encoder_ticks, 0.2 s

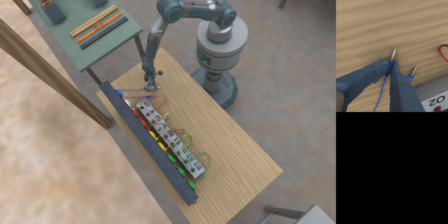R joints 9 51 105 26 21 1, 582 -50 13, 11 14 -98, 55 82 18, 10. Torso joints 232. Base. Camera 836 652 1382, -15 -33 -93, -79 61 -9
2152,2625,3244,2341,2287,2058,10,232,0,0,2048

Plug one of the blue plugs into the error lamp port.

2170,2601,3314,2399,2266,1909,0,232,0,0,2048
